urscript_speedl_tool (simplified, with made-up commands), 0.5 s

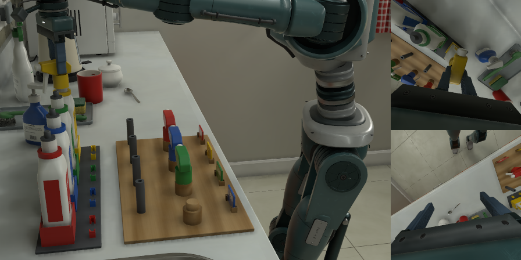R 6 251 1557, 0 100 0, -14 0 -99, 110. L -319 330 1181, 0 100 0, -57 0 82, 23. Base. Camera 569, 0 38 92, 100 0 0

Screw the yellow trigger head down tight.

right: speedl(in_tool([0.000, 0.000, 0.000, 0.00, 0.00, 0.00]), a=5)
right: rq_move(0)
left: speedl(in_tool([0.000, 0.000, 0.001, 0.00, 0.00, 2.17]), a=5)
left: rq_move(255)
set_base([0.000, 0.000, 0.000])
